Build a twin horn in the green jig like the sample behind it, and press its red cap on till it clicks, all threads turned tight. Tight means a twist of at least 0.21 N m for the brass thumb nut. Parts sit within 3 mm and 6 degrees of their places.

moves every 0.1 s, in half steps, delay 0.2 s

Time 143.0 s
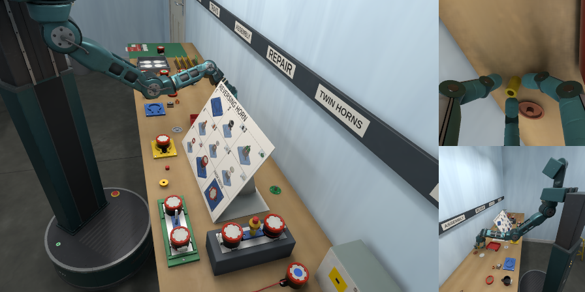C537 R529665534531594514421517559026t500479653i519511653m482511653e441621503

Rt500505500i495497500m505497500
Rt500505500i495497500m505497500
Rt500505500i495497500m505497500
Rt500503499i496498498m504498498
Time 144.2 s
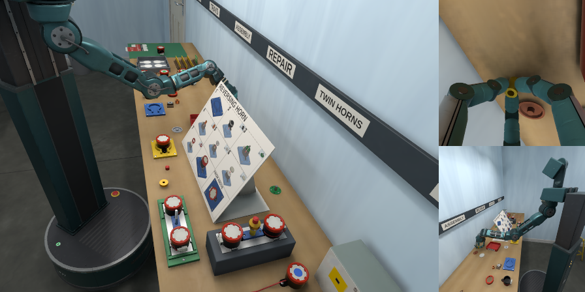C537 R529665534531594514421517559010t500487652i511507652m488507652e441621503

R475436506498502499500
R448424509495504497500
R419424514492508494500
R397432519489510493500
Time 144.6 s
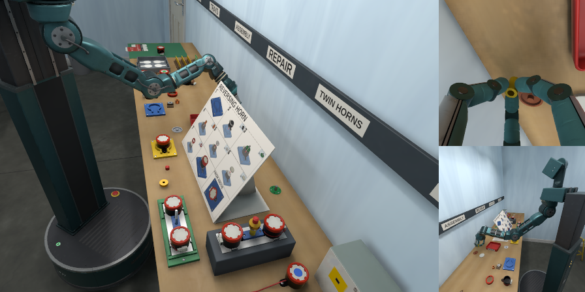C537 R527656535532594513422518560010t500487652i512507652m488507652e440621504

R384446518488510493500
R379456515488510493500
R375464508488510489500
R377472500488508487500
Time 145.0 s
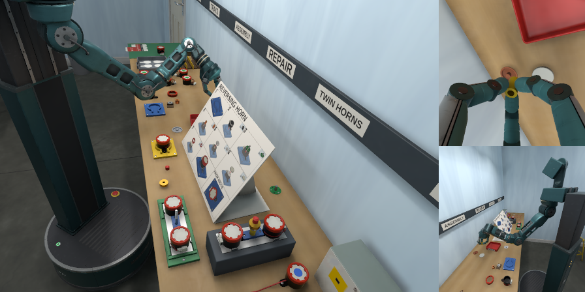C537 R503640538538592504428528563010t500487652i512507652m488507652e426629511

R384484481490508486500
R396496460492508486500
R422510436494508487500
R448520411499510490500
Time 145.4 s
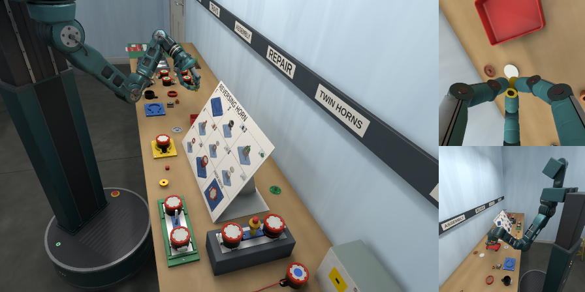C537 R478635536548588495435539565010t500487652i512507652m488507652e410637510

R473528391503514497500
R491532380507516504500
R505530377511518509500
R513528377512520513500
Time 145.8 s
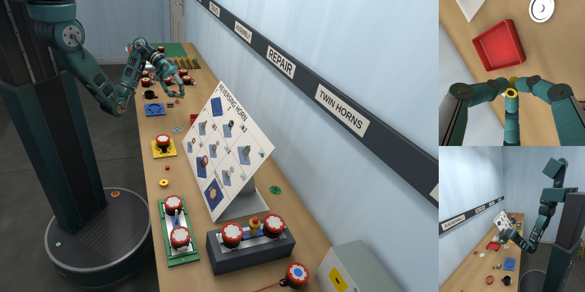C537 R468639516552585492443542571010t500487652i512507652m488507652e402646494

R520524379513520515500
R522522379513520515500
R523518376510520514500
R524514378508520512500
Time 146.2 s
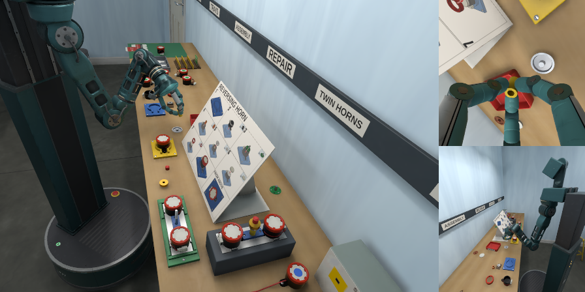C537 R470645493544590494449531581010t500487652i512507652m488507652e403649484

R524508384505516511500
R523502395503510510500
R518498420501506504500i487494493m514491492
R509496447500504500500
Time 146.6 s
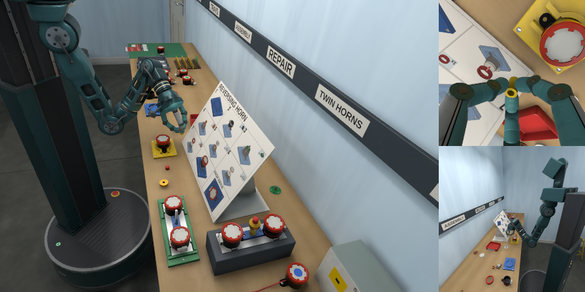C537 R475648464533594495459519589010t500487652i512507652m488507652e409648473

R503498474i487494493
Ri487494493
Ri487494493
Ri487494493
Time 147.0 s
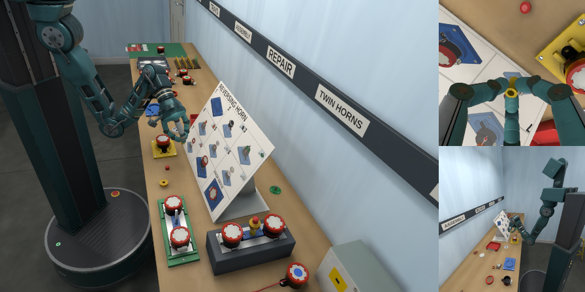C537 R477648454532595495461518590010t500487652i512507652m488507652e411648470

Ri487494493
Ri487494493
R500496500i487494493
R500490500i487494493e502490499
R500480500i487494493e500478500
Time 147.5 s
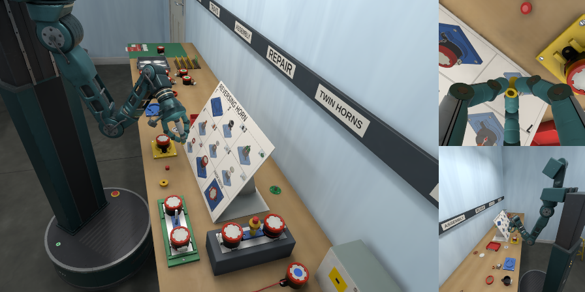C537 R477648454532595495461518590010t500487652i512507652m488507652e411648471

R500470500i487494493m514491492e498468501
R500462500i487494493m514491492e500462500
R500454500i487494493m514491492e506458500
R500450500i487494493m514491492e509458502
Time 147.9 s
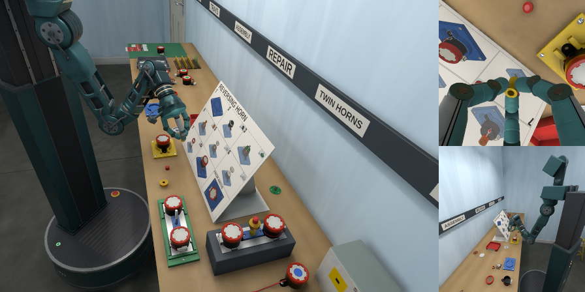C537 R477642454532595495461518590010t500487652i512507652m488507652e411641471

R500452500i487494493m514491492e508458500
R500460500i487494493m514491492e500460500
R500462500i487494493m514491492e498460501
R500460500i487495493m514491492e500460500
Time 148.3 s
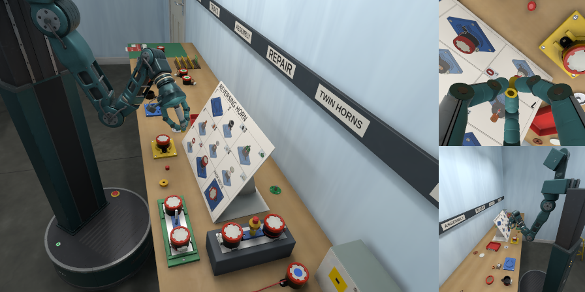C537 R477632454532595495461518590010t500487652i512507652m488507652e412632471

R500460500i487495493m514491492e500460500
R500460500i487495493m514491492e500460500
R500462500i487495493m514491492e498460501
R500460500i487495493m514491492e500460500
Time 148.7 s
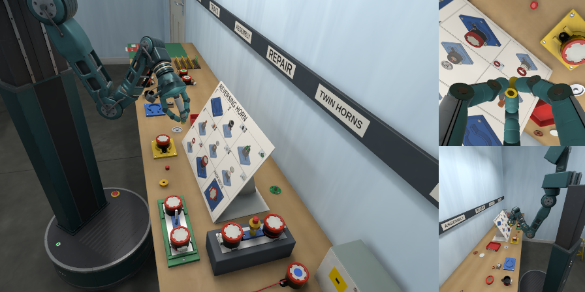C537 R477624454532595495461518590010t500487652i512507652m488507652e412626471

R500460500i487495493m514491492e500460500
R500460500i486495493m514491492e500460500
R500462500i486495493m514491492e498460501
R500460500i486495493m514491492e500458500
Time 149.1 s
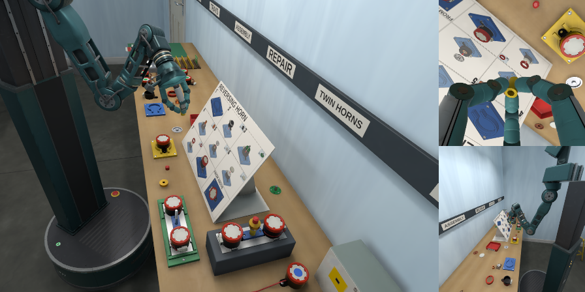C537 R477614454532595495461518590010t500487652i512507652m488507652e412615471

R500458500i486495493m514491492e500458500
R500458500i486495493m514491492e500458500
R500460500i486495493m514491492e500458500
R500460500i486495493m514491492e500460500
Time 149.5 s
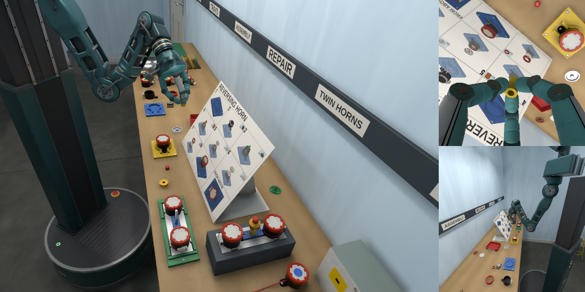C537 R477605454532595495461518590010t500487652i512507652m488507652e412606471

R500460500t499509496i486495493m514491492e500460500
R500462500t499509496i486495493m514491492e498460499
R500470500i486495493m514491492e489462499
R500480500i486495493m514491492e489472499
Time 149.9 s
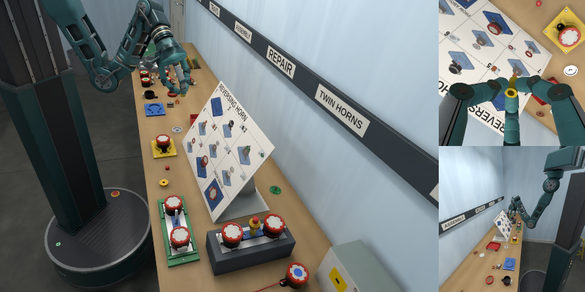C537 R477598454532595495461518590010t500487652i512507652m488507652e412599471

Ri486495493m514491492e496486499
Ri487495493m514491492
R500498500i487495493m514491492
Ri487495493m514491492
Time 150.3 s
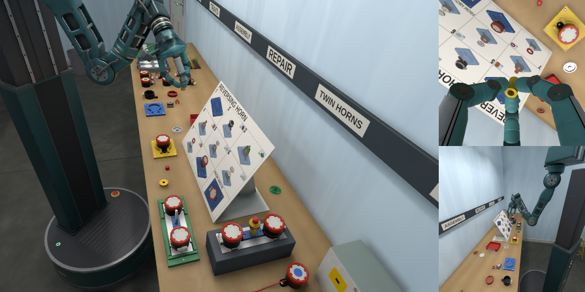C537 R477593454532595495461518590010t500487652i512507652m488507652e411593471

Ri486495493m514491492
Ri487495493m514491492
R500508485i487495493m514491492
R502520464498502501500i487495493m514491492
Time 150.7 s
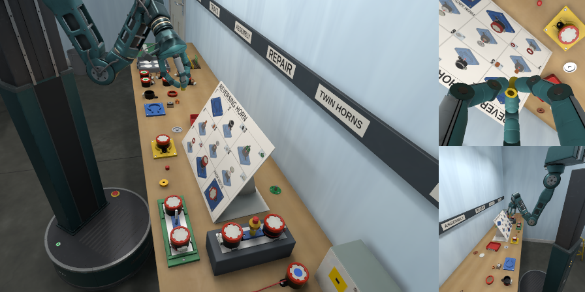C537 R477593454532595495461518590010t500487652i512507652m488507652e411593471

R504536436496506501500i487495493m514491492
R507550412496512501500i487495493m514491492
R505558400496514501500i487495493m514491492
R504558396494514500500i487495493m514491492
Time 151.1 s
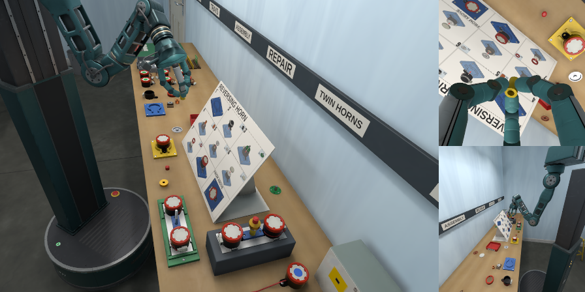C537 R478601441531595492465519592010t500487652i512507652m488507652e406595467

R504560396494516500500i487495493m514491492
R506560396494516500500i487495493m514491492
R506560396496516499500i487495493m514491492
R508560395498516501500t499509495i487495493m514491491
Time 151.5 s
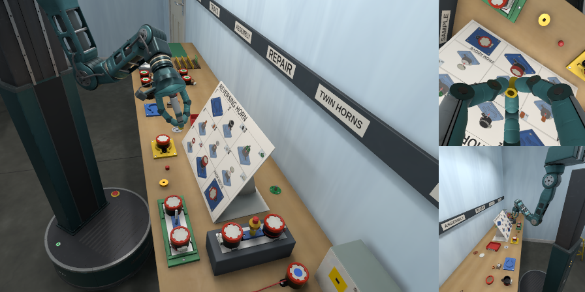C537 R479614418529595485475522594010t500487652i512507652m488507652e404595462

R508558393501516502500t499509495i487495493m514491491
R508558393503516503500i487496493m514491492
R506556396508516506500t499509496i487495493m513491492
R507554398513516509500t499509496i487495493m513491492
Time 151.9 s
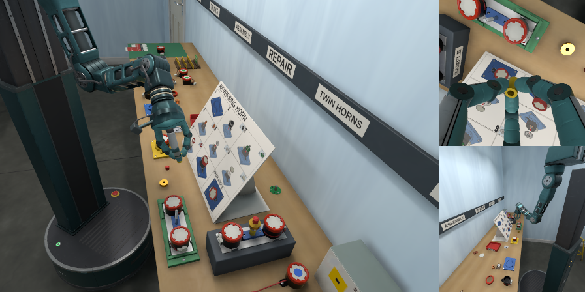C537 R480627396525595484486520597010t500487652i512507652m488507652e409593455

R508548408511516509500t499509496i487496493m513491492
R507542425511514509500t499509496i487496493m513491492
R504532451508508506500t499509496i487496493m513491492
R503524474503504503500t499509496i487496493m513491492
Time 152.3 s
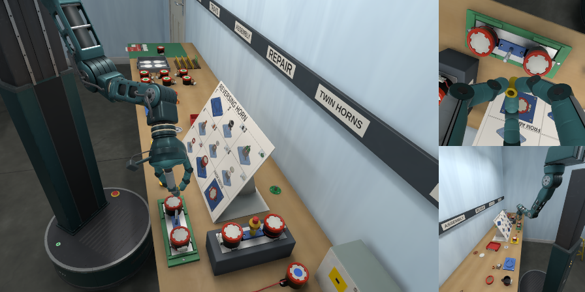C537 R481638376517598491496510599010t500487652i512507652m488507652e420584440

R500514492t499509495i487496493m513491492
Rt499509495i487496493m513491492
Rt499509495i487496493m513491492
R502500499t499509496i487496493m513491492
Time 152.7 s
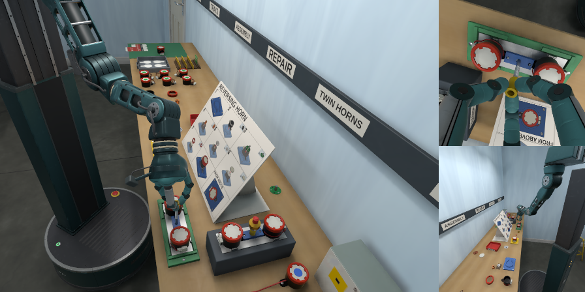C537 R481642373515599492497508600010t500487652i512507652m488507652e422582437

Rt499509496i487496493m513491492
Rt499509496i487496493m513491492
R500502500498500499500t499509496i487496493m513491492
R500504500t499509496i487496493m513491492
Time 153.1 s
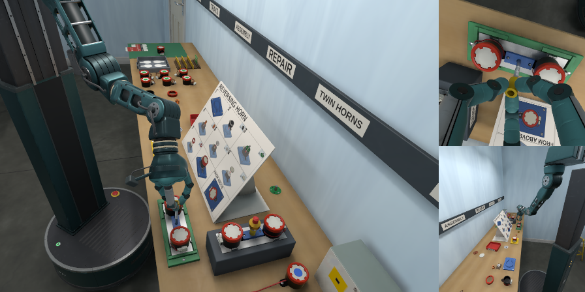C537 R482642373515599492497508600010t500487652i512507652m488507652e422582437

R499508502498500499500t499509496i487496494m513491492
R500512500t499509495i487496493m513491492
R500512500t499509495i487496493m513491492
R500508500t499509495i487496493m513491492
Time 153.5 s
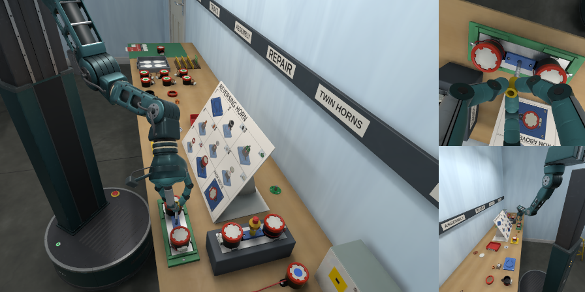C537 R482643373516598490497510599010t500487652i512507652m488507652e421582438

R498506501t499509496i487496493m513491492
R498506501t499509496i487496494m513491492
R498510501t499509496i487496494m513491492
R500516500t499509496i487496494m513491492
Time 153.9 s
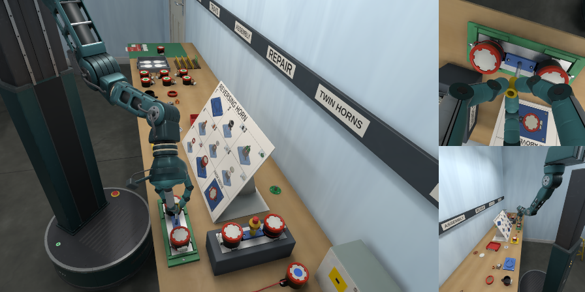C537 R482645373516598490497511599010t500487652i511507652m488507652e422582438

R498520501t499509496i487496494m513491492
R499522502t499509495i488496494m513491492
R502502499500500500500t499510495i488497494m513491492
R502500499t499510495i489497495m513490492
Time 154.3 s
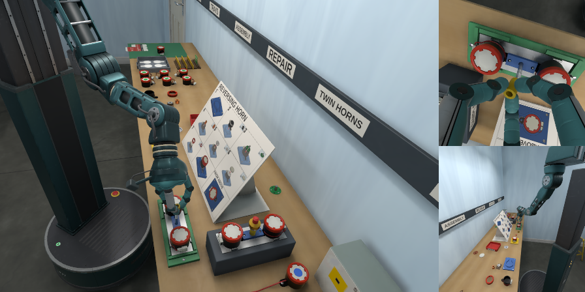C537 R482645372517598489497511599010t500486652i511506651m488507652e422582437

Rt499509496i488497495m513490492
Rt499509496i488497495m513490492
Rt499509496i488497495m513490492
Rt499510495i488497495m513490492
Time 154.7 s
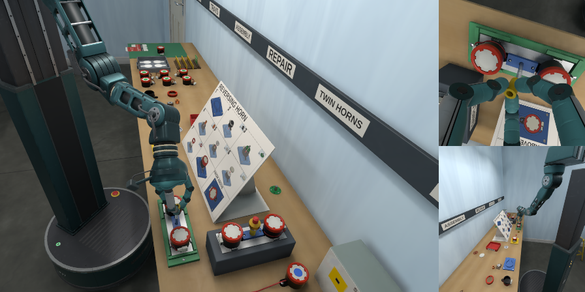C537 R482645372517598489497511599010t500486652i511507651m488507652e422582438

R502500499t499510495i488497495m513490492
R502492499t499510495i488497495m513490492
R502486499t499509496i488497495m514490492
Rt499509496i488497495m514490492
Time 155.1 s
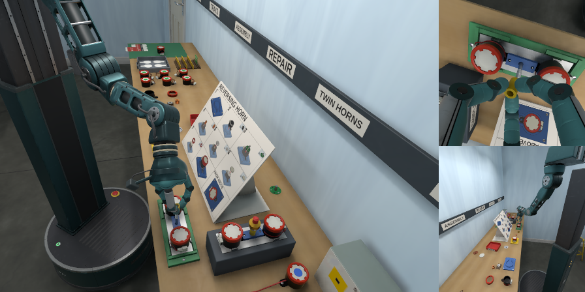C537 R482644372517598490497511599010t500487652i511507652m488507652e422582438

R498496501t499509495i488497494m514490491
Rt499509495i488497494m514490491
Rt499509495i488497494m514490491
Rt499509496i488497494m513490492
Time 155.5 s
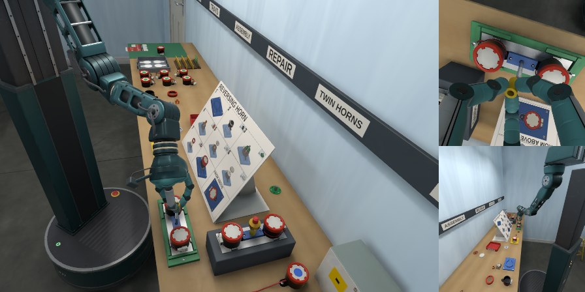C537 R482643372517598489497511599010t500487652i511507652m488507652e422582438

R499504502497500503500t499509496i488497494m513490492
R497506505495500504500t499509496i488497494m513490492
R498508507t499509496i488497495m513490492
R499510502t499509496i488497495m513490492
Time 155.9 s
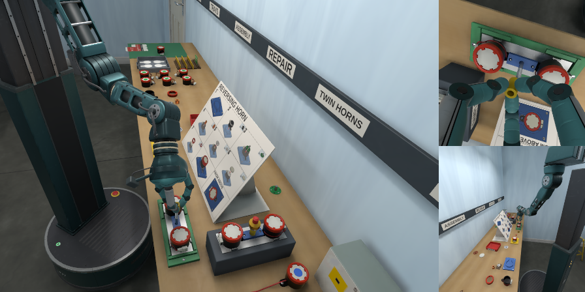C537 R482644373515598488497513599010t500487652i511507652m488507652e421583439

R500510500t499509496i488497495m513490492
R499508498t499509496i488497494m514490492
R500508500t499509496i488497494m514490492
R500510500t499509495i488497494m514490491
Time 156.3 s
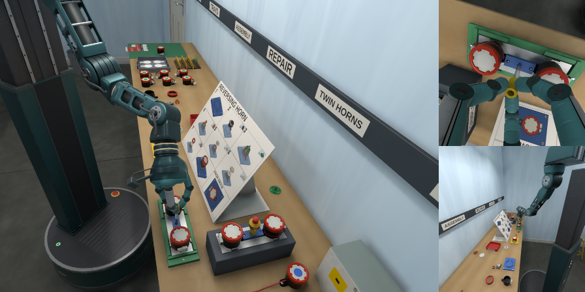C537 R482646373515598487497513599010t500487652i511507652m488507652e421583439

R500510500t499509495i488497494m514490491
R500512500t499509495i488497494m514490491
R500512500t499509496i488497494m513490492
R500512500t499509496i488497494m513490492
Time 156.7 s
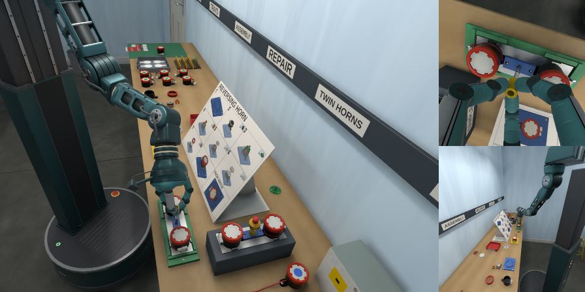C537 R482648373515598487497513599010t500487652i511507652m488507652e422583439

R500512500t499509496i488497494m513490491
R500510500t499509495i488497494m513490491
R500510500t499509495i488497494m513490491
R500512500t499509496i488497495m513490492
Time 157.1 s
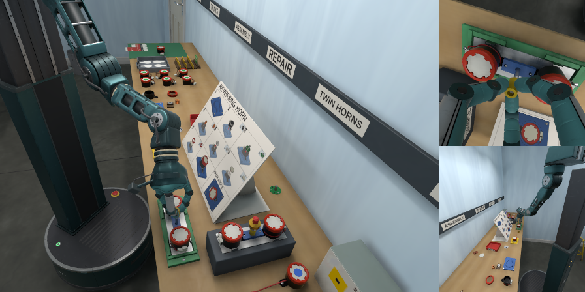C537 R482651373515598487497513599010t500487652i511507652m488507652e422582438

R500512500t499509496i488497494m513490492
R500510500t499509496i488497494m513490492
R500510500t499509496i488497494m513490492
R500514500t499509496i488497495m513490492
